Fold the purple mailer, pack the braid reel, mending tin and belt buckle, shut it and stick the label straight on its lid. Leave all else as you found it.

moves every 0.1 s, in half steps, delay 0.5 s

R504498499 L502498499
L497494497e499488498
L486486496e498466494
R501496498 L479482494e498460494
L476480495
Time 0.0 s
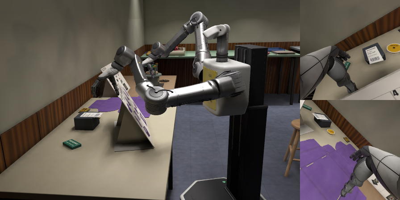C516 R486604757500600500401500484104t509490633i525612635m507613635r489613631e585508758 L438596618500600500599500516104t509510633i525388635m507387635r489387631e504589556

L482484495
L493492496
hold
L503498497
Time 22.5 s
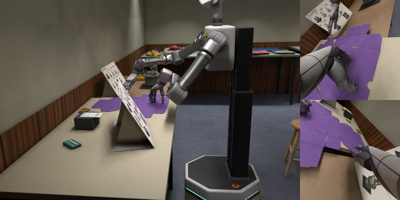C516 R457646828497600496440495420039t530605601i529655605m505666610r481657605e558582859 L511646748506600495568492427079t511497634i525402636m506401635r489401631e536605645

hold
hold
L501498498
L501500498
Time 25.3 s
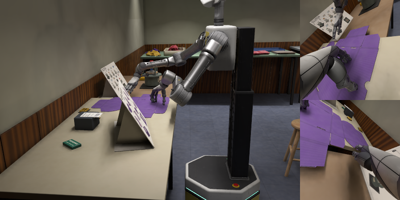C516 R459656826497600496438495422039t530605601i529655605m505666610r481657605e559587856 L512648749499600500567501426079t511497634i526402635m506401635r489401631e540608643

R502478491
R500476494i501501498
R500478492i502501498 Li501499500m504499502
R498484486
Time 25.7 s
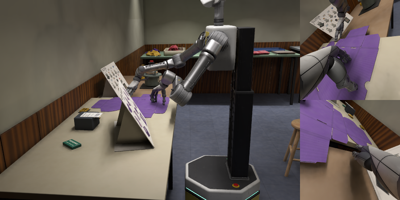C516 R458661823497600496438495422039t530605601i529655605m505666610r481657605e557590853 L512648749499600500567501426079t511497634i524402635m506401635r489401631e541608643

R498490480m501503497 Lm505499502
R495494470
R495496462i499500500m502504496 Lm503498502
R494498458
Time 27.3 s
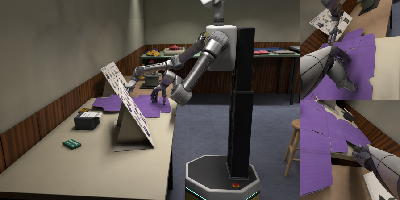C516 R452657809492599488441485421039t530605601i529654606m506665610r481657605e553592847 L513648749499600500566501425079t511496634i525402635m508401635r489401631e540608643

R504488499498498501500i501500500m500502498
Ri500499501
Rm501502498
Ri500499501m502503497
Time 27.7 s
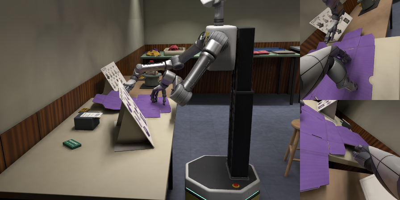C516 R452649808484596476449472419039t530605601i528656603m505665610r481657605e555591850 L513648749499600500566501425079t511496634i525402635m507401635r489401631e541608643

Rm503503497 Lm500493502
L503522495499500496500
R502496499498498501500 L503522495502500499500
R506486498 L505522494500500500500
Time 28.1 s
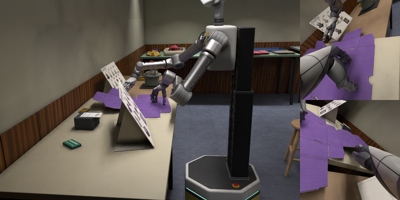C516 R452648808485596476450471419039t530605601i529655604m503665610r481657605e555590850 L513648749499600500566501425080t511497634i525402635m507401635r489401631e541608643

R510476499500496500500m503502498
R515472500501494502500 Lm500493501
R516470499499494502500
R518468499498492501500m503500500
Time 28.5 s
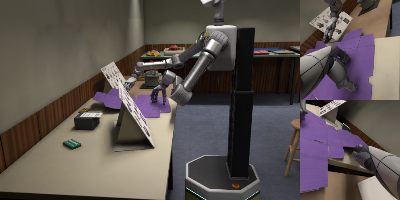C516 R452648808485596475450471419040t530605601i529655604m504666609r481657605e555590850 L513648749498600502566502425080t511497634i525402635m507401636r489401631e541608642

R521466500500490500500m499499501 Lm500495501
R524466503500488500500m498498501
R530466502500486500500 Lm500496501
R534466501499486498500m499500500
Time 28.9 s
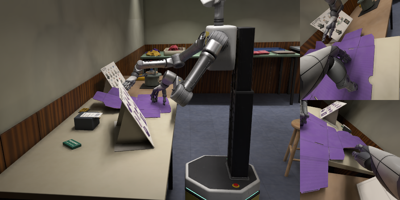C516 R455643808485596475452471417040t530605601i529655604m506668608r481657605e557589853 L513648749498600501566502425080t511497634i525402635m506399636r489401631e541608642

R538468501499486498500m500499500 Lm500497500
R542472502499484498500
R545476503500484500500
R544480502499484498500m500505493 L503522495m500498501
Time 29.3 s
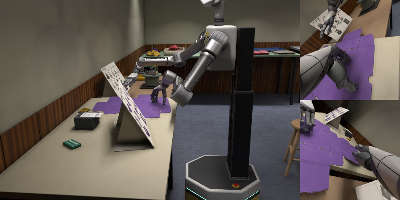C516 R460636808487596474459471414038t530605601i529655604m505663613r481657605e559586857 L513648749498600501566502425080t511497634i525402635m506399636r489401631e541608642

R540484501499486498500 Lm500498501
R525492499 Lt500499500
Lm500499501
hold
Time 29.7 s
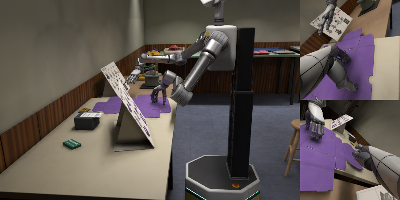C516 R468630809490596473468471410036t530605601i529655604m505659618r481657605e564584862 L513648749499600501566501425080t511497634i525402635m506399635r489401631e541608642

R499498496m500499500
Rm500503496 Lm500500501
Rm500504495
hold
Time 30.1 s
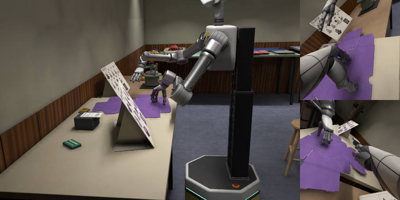C516 R474628809492596472474471408037t530605601i529655604m505662615r481657605e566583864 L513648749499600501566501425080t511497634i525402635m506399635r489401631e541608642

Lm501501501
R499500498
Rm500499500 Lt500498501
Rm500503496
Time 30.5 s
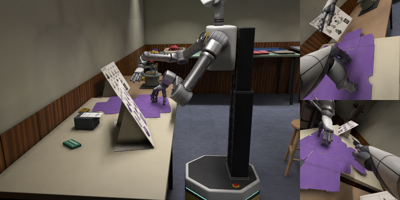C516 R474628809492596472474471408037t530605601i529655604m505661616r481657605e566583864 L513648749498600501566502425081t511497633i525402635m506400635r489401631e541608642

Rm500504495 Lm500502501
hold
hold
R489510505504504499500 Lm500502501
R472526517512510497500 Lm500503501
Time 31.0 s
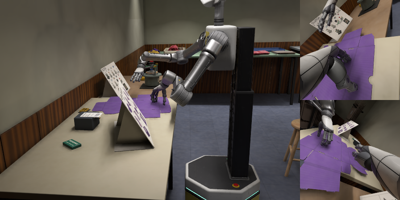C516 R473628809492596472473471408036t530605601i529655604m505660617r481657605e566583864 L513648749499600501566501425080t511497634i525402635m507400635r489401631e541608643

R453542531519518492500m500499500
R440552538524524491500m500503496 Lt500497501
R438556537526524490500m500504495 Lm501503501
R443554532523520493500 Lt500498500i500501500m500502500
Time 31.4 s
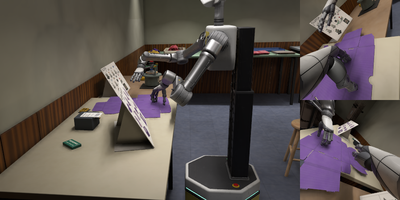C516 R473629810492596473473472408038t530605601i529655604m505662615r481657605e565583864 L513648749499600500566501425080t511497634i525402635m506400635r489401631e541608643

R447552520517514495500 Lt500493500i500504500
R450554506510508499500 Lt500485500i499508501m500504500
R453554497 Lt501479499i499510500m500507500
R457552494m500499500 Lt501484500i500507500m500506500
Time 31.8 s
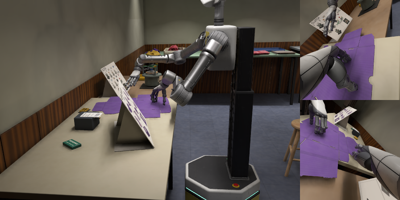C516 R460641818497599490457489411037t530605601i529655604m505662615r481657605e557582858 L513648749499600500566501425080t511497634i525402635m506400635r489401631e541608643

R469536494m500503496 Lt500488500i500504500m500504500
R484518496m500504495 Lt500492500i500501500m500500501
Lt500495500i500499500
Rm499504494 Lt500496500i500498500m500499500
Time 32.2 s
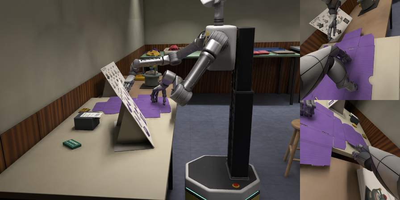C516 R452651821498600495452495412038t530605601i529655604m505662614r481657605e547583847 L513648749499600500566501425078t511497634i525404636m506401635r489401631e541608643

Rm499504494 Lt500497500i500497500m500498500
R500500487m499504494 Lt500498500
R500500473m499504494 Lt500499501
R501500460m500500499 Li500496500
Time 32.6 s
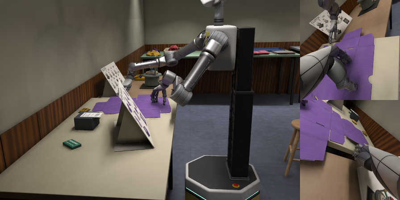C516 R447656820497600495452495412038t530605601i529655604m505663614r481657605e541583840 L513648749499600501566501425075t511496633i525406635m506404635r489401631e541608642

R502500458e498504494
R504500457m501499501e499504496
R502500458m501503496e498504492
R503502455i500500501
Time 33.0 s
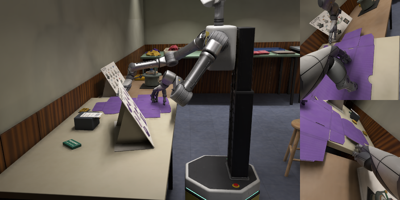C516 R447656818497600496452495412038t530605601i529655604m504664612r481657605e541584840 L513648749499600501566501425075t511496633i524406635m506404635r489401631e541608642

R501500460m501504495
R502500464i501501499m501504495 Lm500498501
R501498466m501504494
R501498468m501503494
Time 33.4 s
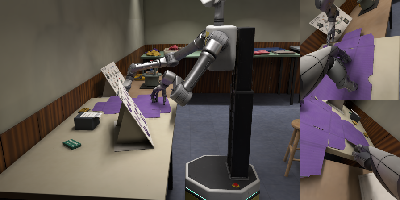C516 R447656809497600495452495413037t530605601i529654605m504662615r481657605e542585840 L513648749499600500566501425075t511496634i524406635m506403635r489401631e541608642

R502498470500498500500i501503497m501503494 Lt500499500
R502496470i501504496m501504493 Lt500499500
R502494470i502503496m501504492
R495494476497498503500i503504494m500504493
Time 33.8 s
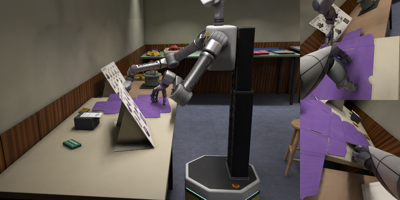C516 R448656802497600495452495413037t530605601i528653607m505664612r481657605e542586839 L513648749499600501566501425076t511496634i524405635m506403635r489401631e541608642

R485498484491496505500i503504494m499502497
R479498492488494508500i503503496m499498503
R479496492486492508500m499497505
R486490494482492509500m500497504
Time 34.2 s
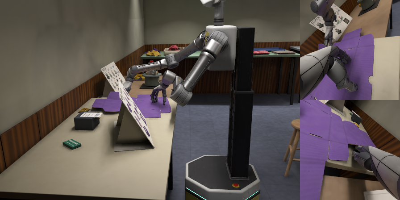C516 R448656797498600495452495413040t530605601i527654606m506667609r481657605e542587837 L513648749499600500566501425078t511498634i524402635m505404635r489401631e541608642

R494478493478490511500
R503464497480490510500
R508454500485488506500
R511462501i500502497
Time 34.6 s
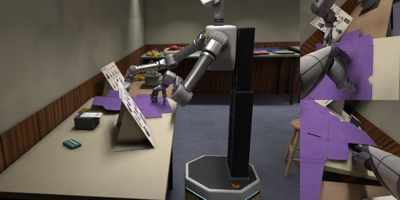C516 R444656795494599487455486412040t530605601i530655604m505667608r481657605e539587833 L513648749498600501567502425079t511498633i524402635m505404634r489401631e541608642

R506478500496496501500
hold
Ri501502498
hold
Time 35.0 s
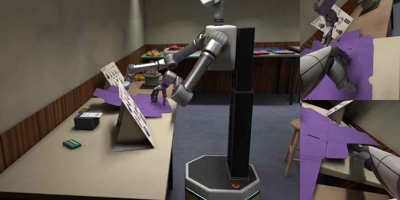C516 R444650794489596474463472411039t530605601i529655605m505666610r481657605e539587833 L513648749497600501567503425079t511498633i524402635m505405633r489401631e542608642

hold
Ri501503497 L501526496495502491500
R503484495500494500500 L501526496493502492500
R503462491500486500500i502503496
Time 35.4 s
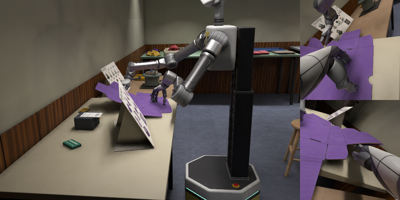C516 R445648794489596473465471411039t530605601i529655605m505666610r481657605e540586835 L513648749497600502566504425079t511498633i524402635m505405633r489401631e542609642

R512440490498478501500i502505494
R524428497498472501500i503505493e489466520 L505524494496500493500
R542426502502468499500i503504495e499466534
R556430506508464498500
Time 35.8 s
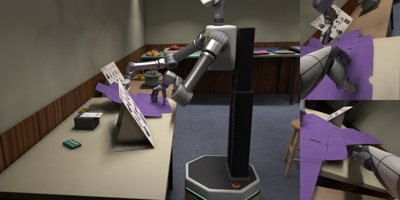C516 R445647794490596473465471411039t530605601i528654606m505666610r481657605e540586835 L513648749498600501566502425078t511498634i524402635m505405633r489401631e541608642

R571446508514464498500i503502497 L503524497
R586466508516468497500i503502496
R592490508518476499500i503502497
R590510509520484498500i503501499
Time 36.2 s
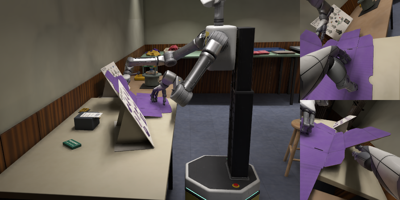C516 R449635793494596473482472406040t530605601i528656603m505666610r481657605e539580839 L513648749498600501566502425078t511497634i525402635m505405633r489401631e541608642

R578530508520488498500i503501499
R564542504516488499500i503499501
R549548502513490500500i502498502
R536546502510494499500i501497503e517512508
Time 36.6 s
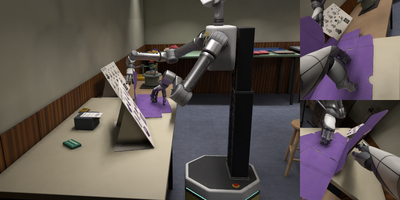C516 R468628795499599485503486401041t530605601i529658601m505666610r481657605e545578850 L513648749499600500566501425078t511497634i525402635m505405634r489401631e541608643

R521534502e507504504
R511520501e502504499
Ri502495507
Ri503494509
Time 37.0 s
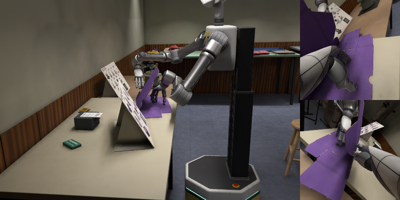C516 R480636797500600496510496401042t530605601i530660598m505666610r481657605e553581856 L513648749500600500566500425078t511497634i525402635m505405634r489401631e541608643

Ri503493510
Ri504492510
Ri504491511
R487496500505500503500i504490512
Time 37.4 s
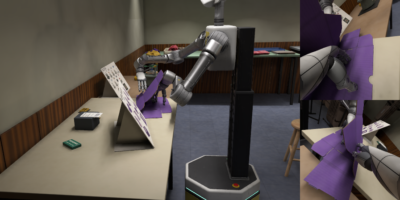C516 R482639797501600496509496401042t530605601i528661596m505666610r481657605e555582857 L513648749500600500566500425078t511497634i525402635m505405634r489401631e541608643

R468480499501500502500
R449464496494504502500i503489512
R436458494487508500500i502492509
R432462495487510500500i500495505
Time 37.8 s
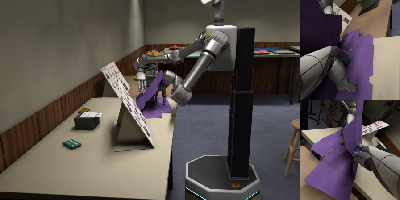C516 R482638797501600496509496401042t530605601i528660598m505666610r481657605e555582857 L513648749500600500566500425078t511497634i525402635m505405634r489401631e541608643

R436472494490508501500i500498501
R444482496492508502500i499501498
R449490496494510502500
R453500495494510502500i499502498
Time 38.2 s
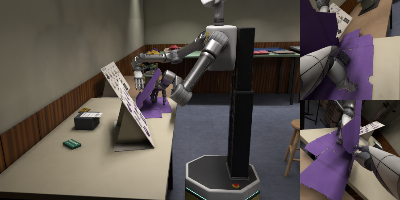C516 R473633796501600491506491401036t530605601i531649611m505666610r481657605e549580853 L513648749500600500566501425078t511497634i525402635m505405634r489401631e541608643

R455512495494510502500i499501499
R457522496492510502500i499505496
R457526496492512502500i499506495
R463522509i500505495
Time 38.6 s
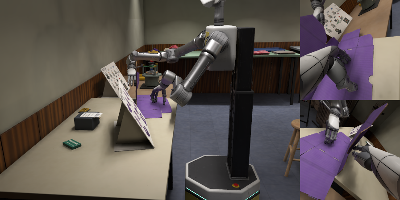C516 R459629795500599483499483401036t530605601i530648611m505666610r481657605e541577846 L513648749500600500566501425078t511497634i525402635m505405634r489401631e541608643

R472518527498504501500
R484508530
R494504516
hold
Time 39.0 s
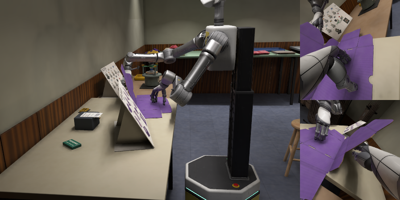C516 R451632794499598478492478403038t530605601i529653607m505666610r481657605e536577838 L513648749500600500566501425078t511497634i525402635m505405634r489401631e541608643

hold
hold
hold
hold
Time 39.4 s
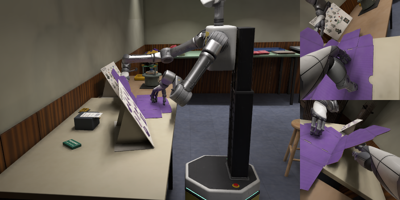C516 R447635799498597477491477403039t530605601i529654605m505666610r481657605e531574832 L513648749500600500566501425078t511497634i525402635m505405634r489401631e541608643

R502500501
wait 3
R504502528502506501500 L505510496
R506506557502512501500 L505496496
R510508585502516499500 L505482496
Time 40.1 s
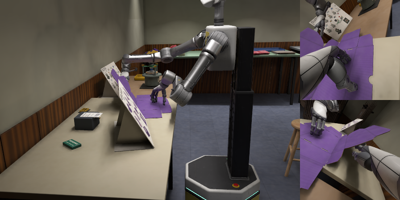C516 R447635799498597478491478403039t530605601i529655605m505666610r481657605e531574832 L513648749500600500566501425078t511497634i525402635m505405634r489401631e541608643

R514504592504518499500e520490540 L509470495t500501500
R536490585508520498500 L518462482502498499500
R558470568510520499500 L528462469508496500500
R582452545510518497500 L538478451520492498500
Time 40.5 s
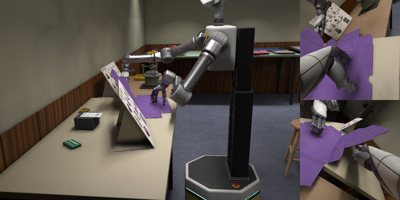C516 R447636806497598479486479403039t530605601i529655605m505666610r481657605e533575836 L513648749500600500566499425078t511496634i525402635m506402635r489401631e540608643

R593442527508516498500 L542494438529488498500e585506406
R596438515508516498500 L540504432530488497500
R594440514507516496500 L536506439527490498500
R581448514507512496500 L522504462518494499500
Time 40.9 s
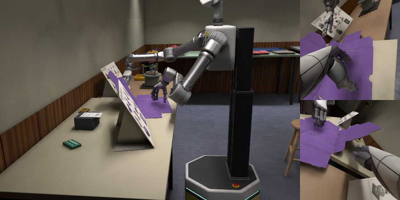C516 R455633823496599485472484405039t530605601i529655605m505666610r481657605e545575851 L517640745501600504568502426079t511497634i525402635m506401636r489401631e541607639

R564462512505510496500
R536478508 L499502498
hold
hold
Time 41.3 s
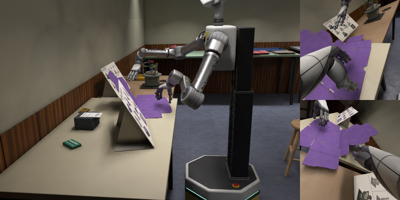C516 R474621827496600492461491408039t530605601i529655605m505666610r481657605e566572871 L525641733501597523573515433079t511497634i525402635m506401636r489401631e560607621

hold
hold
hold
hold
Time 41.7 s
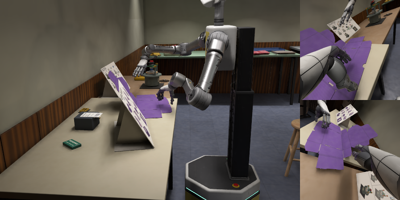C516 R481617829497600494458493410039t530605601i529655605m505666610r481657605e575568876 L525641733501597525573516434079t511497634i525402635m506401636r489401631e563607618

R501498498
hold
hold
hold
